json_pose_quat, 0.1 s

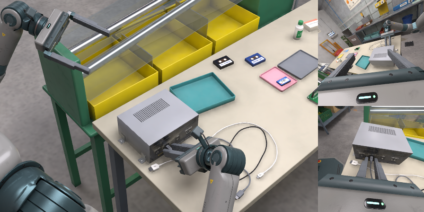R 539 -212 36, 21 78 -59, 96 -26 0, 23. L 568 79 267, 29 -91 -30, -92 -18 -35, 128. Camera -159 -651 1022, 59 41 -70, 57 -82 0
{"right": {"position": [0.539, -0.212, 0.036], "rotation": [0.276, -0.708, -0.540, -0.362], "gripper": 0.023}, "left": {"position": [0.568, 0.079, 0.267], "rotation": [0.254, 0.551, -0.589, 0.534], "gripper": 0.128}}

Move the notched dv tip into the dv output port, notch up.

{"right": {"position": [0.538, -0.217, 0.040], "rotation": [0.275, -0.708, -0.541, -0.362]}, "left": {"position": [0.569, 0.080, 0.267], "rotation": [0.254, 0.550, -0.589, 0.534]}}
